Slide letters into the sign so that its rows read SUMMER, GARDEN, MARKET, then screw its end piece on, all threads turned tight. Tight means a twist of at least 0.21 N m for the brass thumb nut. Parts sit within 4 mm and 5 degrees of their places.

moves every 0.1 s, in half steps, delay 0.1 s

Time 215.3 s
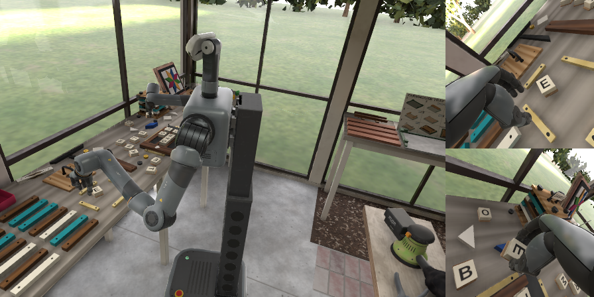C531 R393693670500600500465500594035t517521624i526572625m506572625r487542557e491649629 L366704488500600500577500436044t517484624i526423625m506422625r487460567e458680430

hold
hold
R510502500500488500500
R520506502500474500500
R526508503500464500500
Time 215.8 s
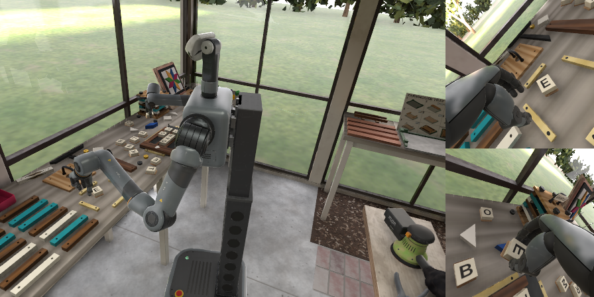C531 R395694670500600500457500590035t517521624i526572625m506572625r487542557e495648630 L365704488500600500577500436044t517484624i526423625m506422625r487460567e458680429

R528508503500462500500
R530508505500462500500
R530508505498460500500
R528508505498460500500
R528508505500462500500
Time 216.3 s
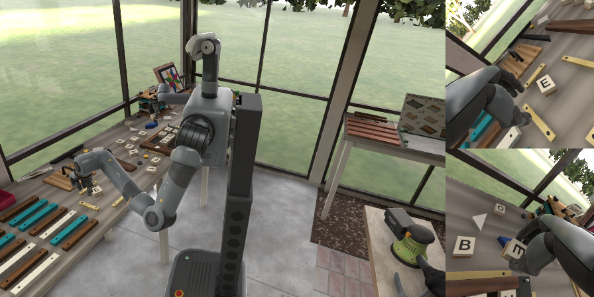C531 R402696672500600500427500569035t517521624i526572625m506572625r487542557e507643630 L366704488500600500577500436044t517484624i526423625m506422625r487460567e458680430

R530510505500462500500
R530510505500462500500
R528508505500462500500
R528508505500462500500
R530508505500460498500
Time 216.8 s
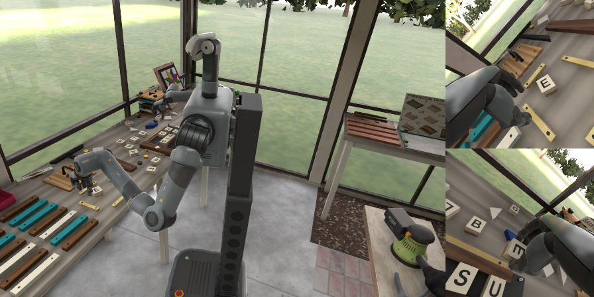C531 R410698673499600500408499539035t517521624i526572625m506572625r487542557e515637630 L366704488500600500577500436044t517484624i526423625m506422625r487460567e458680430

R530508505500460498500
R528508505500462500500t501520495m500491497r500501499
R530508505500462500500
R530508505500460500500
R530508505498460498500
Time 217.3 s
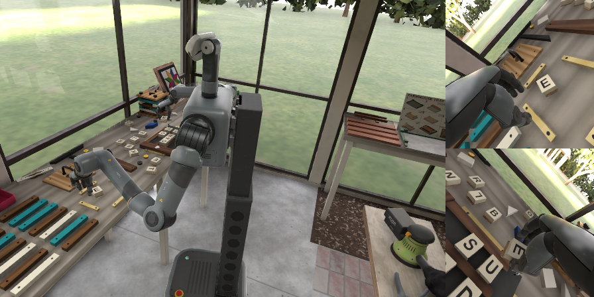C531 R418701674499600500400499503035t516521623i526571625m506572625r486543556e517635630 L366704488500600500577500436044t517484624i526423625m506422625r487460567e458680430

R528508505500462498500
R528508507500462498500
R530508507500460498500
R530508505500460500500
R528508505500460500500
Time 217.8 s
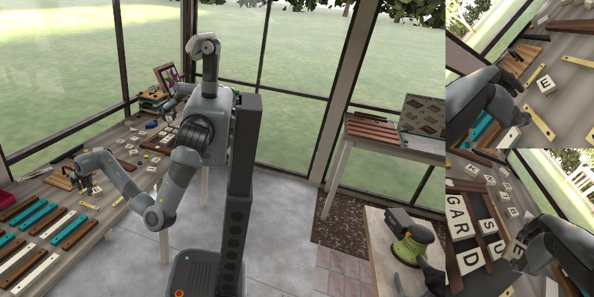C531 R425703675500600500404500471035t516521623i526571625m506572625r486543556e514638630 L366704488500600500577500436044t517484624i526423625m506422625r487460567e458680430

R530508507500462498500
R530506507500462498500
R530506505500460498500
R528508505500460498500
R528508505500462498500
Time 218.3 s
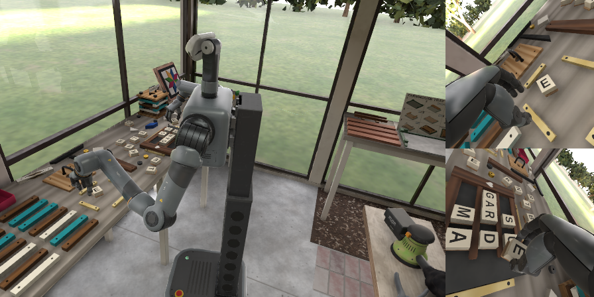C531 R433705676500600500423500436035t516521623i526571625m506572625r486543556e507640632 L366704488500600500577500436044t517484624i526423625m506422625r487460567e458680430

R530508507500462500500
R530508507500462500500t503520496m500491498
R530506505500462498500
R530506505500462498500
R528506505500464498500
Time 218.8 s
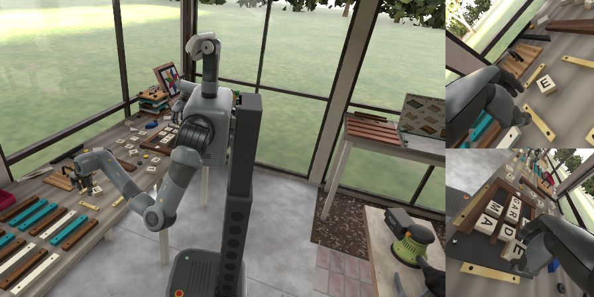C531 R441708678500600500451500413035t516521624i526572625m506572625r486543556e500640633 L366704488500600500577500436044t517484624i526423625m506422625r487460567e458680430

R522506504500468498500
R514502502500482498500
R504500500500494500500
hold
hold
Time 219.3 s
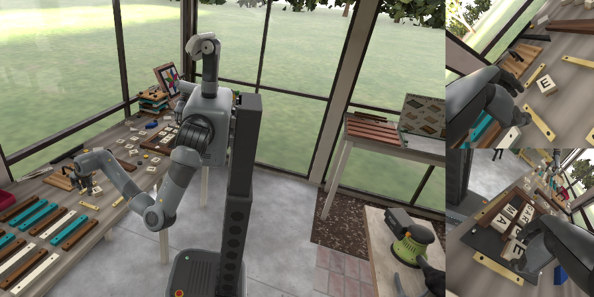C531 R444708678500600500465500407035t516521624i526572625m506572625r486543556e497640633 L366704488500600500577500436044t517484624i526423625m506422625r487460567e458680430

R500514498496502496500
R500528498492502496500
R498534498492500496500
R498534500494500498500
R500532500498500498500
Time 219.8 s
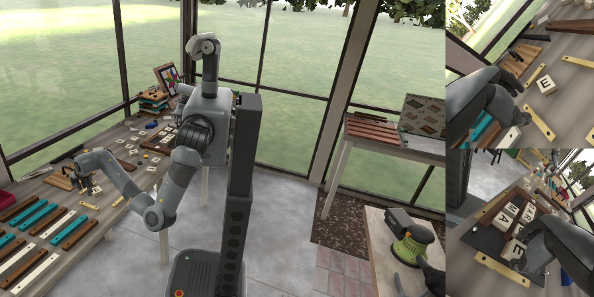C531 R444714678502600495464496407035t516521624i526572625m506572625r486543556e491642632 L366704488500600500577500436044t517484624i526423625m506422625r487460567e458680430

R500524498
R496514488
R490504478t502515497i499491498m500493498
R487502460t501505499i500497499m500498499e548502503
R481502448t500499500i500501500m500501500e556502499
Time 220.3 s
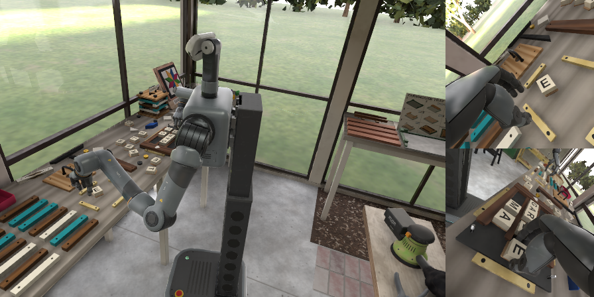C531 R442718673503600495464496407035t516520624i526571625m506572625r486543556e492644631 L366704488500600500577500436044t517484624i526423625m506422625r487460567e458680430

R481502446498500500500i500502500m500502500e546502497
R485502454t500499500i500503500m500503500
R491500472t500499500i500503500m500503500
Rt500497500i500504500m500505500
Rt500497500
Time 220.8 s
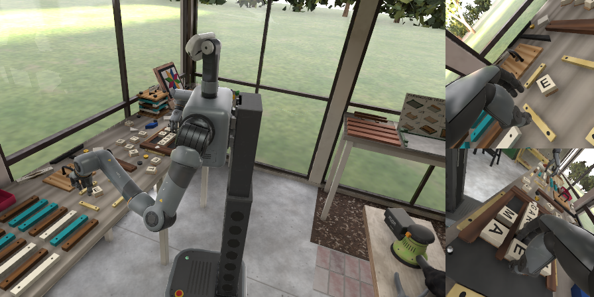C531 R439718664503600494464496407041t516518624i526575625m506575625r486543556e500645631 L366704488500600500577500436044t517484624i526423625m506422625r487460567e458680430

hold
Rt500499500m500501500
R500492500
R498476498
R500456502500504502500t500496500i500505500m500505500r500498504
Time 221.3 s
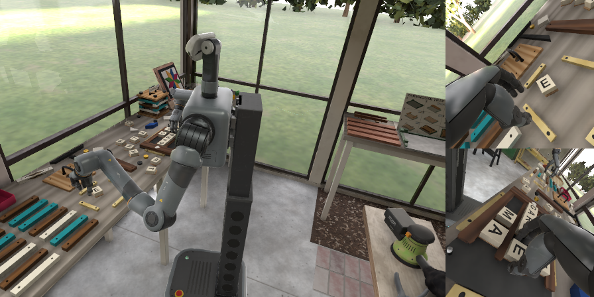C531 R439716664503600494464495407046t516515624i526577625m506578625r486543556e500644631 L366704488500600500577500436044t517484624i526423625m506422625r487460567e458680430

R506442510502512502500r500499505
R510446520502520504500t501497500r500499505
R511466528504528506500m500501500r500499506
R513488534504534508500r500499505
R513498536506536508500r500499504
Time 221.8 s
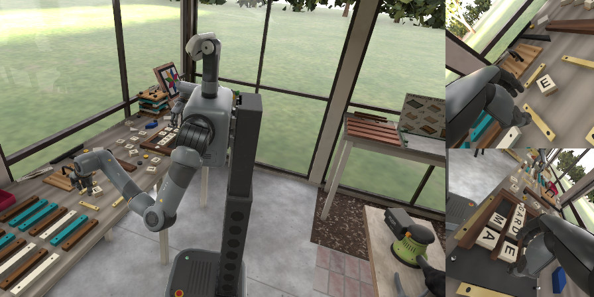C531 R441705670498600497446496416054t517512624i527582625m506582625r487541564e509639631 L366704488500600500577500436044t517484624i526423625m506422625r487460567e458680430

R511500536506536506500r500500502
R511500536508536506500e532496493
R513502534508536506500r500500501e534496491
R513502534508536506500
R513500534510536506500
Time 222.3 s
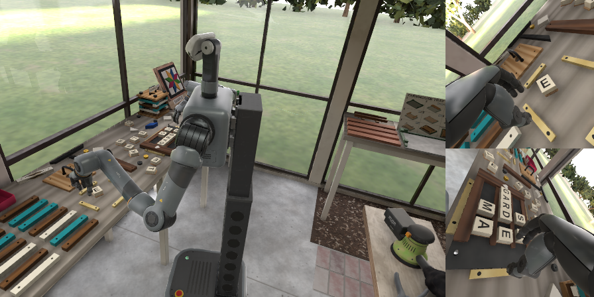C531 R444706679493600504423497436054t517512624i527582625m506582625r487540566e516639629 L366704488500600500577500436044t517484624i526423625m506422625r487460567e458680430

R513500534510534506500
R511500534510534506500
R511502534512534504500
R511504534512536502500
R511504534510536502500
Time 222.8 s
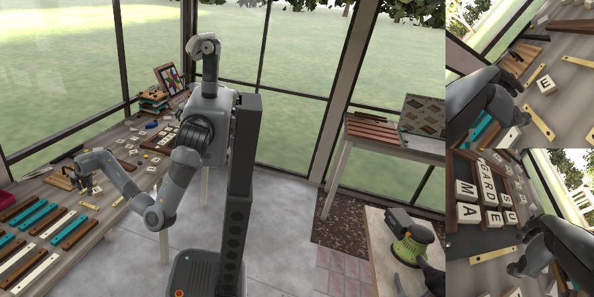C531 R448706690493598517405498468054t517511624i527582625m506582625r487540567e525640625 L366704488500600500577500436044t517484624i526423625m506422625r487460567e458680430

R511506534510536502500e520490492
R511506536512536502500
R511508534512534500500
R511510534510534500500
R509508536510536500500
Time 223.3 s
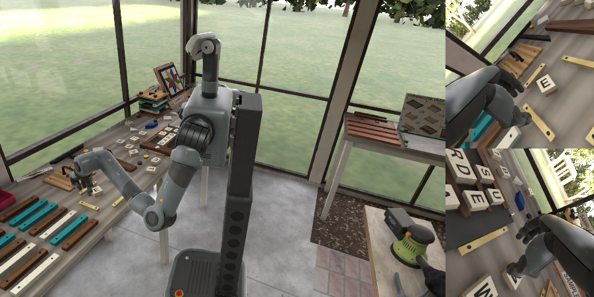C531 R451708700499596527400499501054t517511624i527582625m506582625r487540567e529638624 L366704488500600500577500436044t517484624i526423625m506422625r487460567e458680430

R509510536510536498500
R509510534508534498500
R509508530508530498500
R506506522506522498500
R504504510504512500500
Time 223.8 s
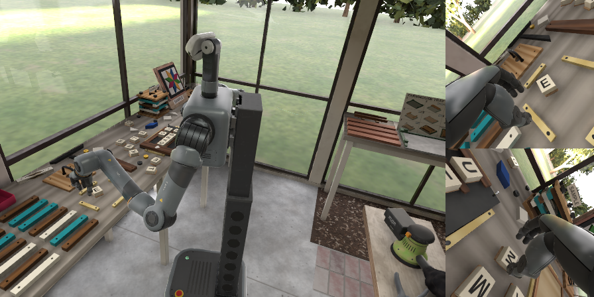C531 R454710709510594532404500529054t517511624i527582625m506582625r487540567e528638624 L366704488500600500577500436044t517484624i526423625m506422625r487460567e458680430

R502500502502504500500
R500500500
hold
hold
R502512502
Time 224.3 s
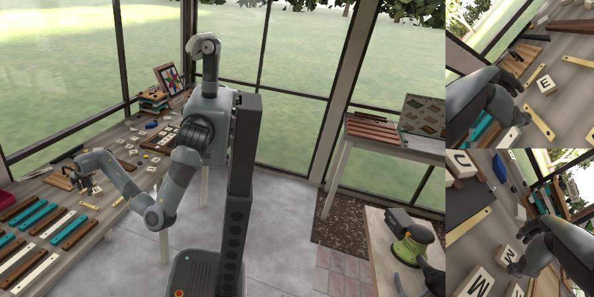C531 R454710709511594533405500531054t517511624i527582625m506582625r487540567e528639624 L366704488500600500577500436044t517484624i526423625m506422625r487460567e458680430

R504524506
R506532510500502500500
R506534512t500503500i500497500m500497500
R504532510t500505500i500495500m500495500
R504526508m500495500e486504506
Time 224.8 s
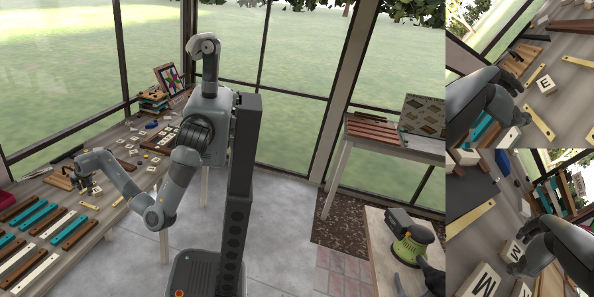C531 R455718712511594532405500531050t517514624i527580625m506580625r487540567e524643624 L366704488500600500577500436044t517484624i526423625m506422625r487460567e458680430

R504514504t500504500i500495500m500495500
R500504502t500504500i500495500m500495500
Rt500504500i500495500m500495500
Rt500504500i500495500m500495500
Rt500501500i500495500m500495500
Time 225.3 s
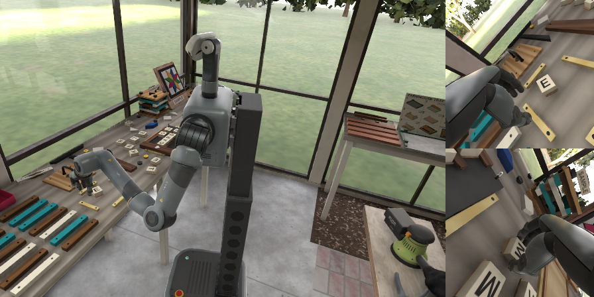C531 R455721712511594532405500531038t517518624i526572625m506572625r487540567e523643625 L366704488500600500577500436044t517484624i526423625m506422625r487460567e458680430

Rt500504499i500499499m500498499
R502496500t501512498i500496499m500496498r500500498
R502482500t501520496i500493498m500493497r500500497
R500464498t501520495i499491498m500492497
R496442494500494500500t501520495i499490498m500490497r500500497
R492430490500486500500t502519496r500500497
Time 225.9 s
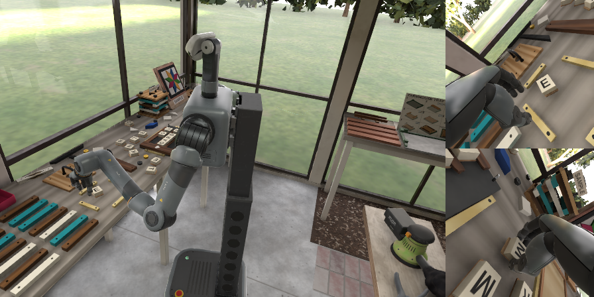C531 R456715712511594533405500531035t517521623i526572624m506572624r487540564e526639625 L366704488500600500577500436044t517484624i526423625m506422625r487460567e458680430

R486446484500476500500
R482474478500468500500r500500497
R479494476498464498500
R478500478498464498500
R480502478500464500500i499490498r500501497
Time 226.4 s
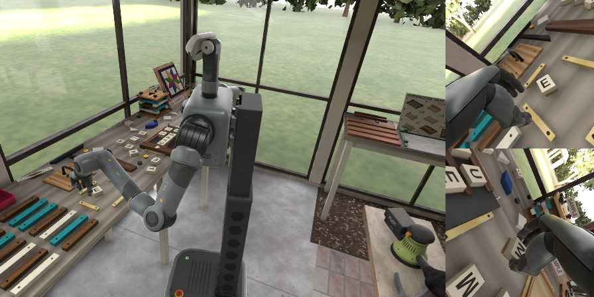C531 R451706707502594534400501505035t517520623i526572624m506572624r487541560e527635626 L366704488500600500577500436044t517484624i526423625m506422625r487460567e458680430

R483502476500464500500
R481500476500464500500
R480502478498464500500
R480502478498462500500r500501499
R480500478500462500500
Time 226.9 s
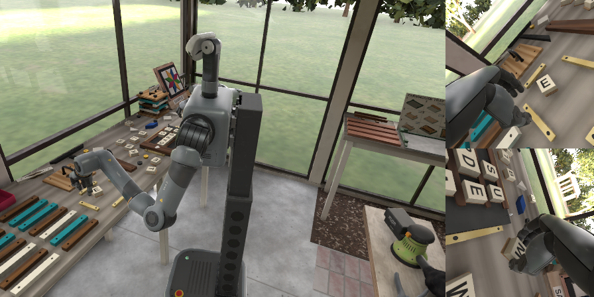C531 R445706701490594533404500472035t517520623i526572624m506572624r487542557e522639627 L366704488500600500577500436044t517484624i526423625m506422625r487460567e458680430

R480500478500464500500
R482500478500464498500
R482500478500464498500
R482502478500464500500e470498513
R480504478498464500500
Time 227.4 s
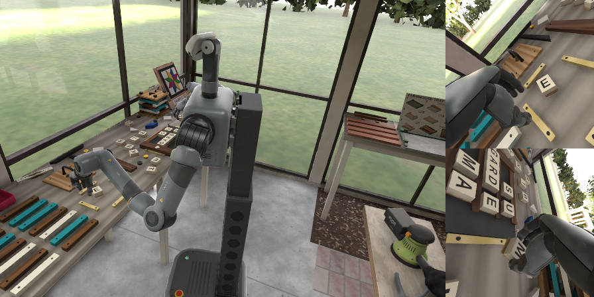C531 R440707694480594528419500441035t517520623i526572624m506572624r486542556e515641629 L366704488500600500577500436044t517484624i526423625m506422625r487460567e458680430

R480502478500464498500
R480504478500464498500
R482504478500464500500
R480504478500464500500
R480504478500464498500
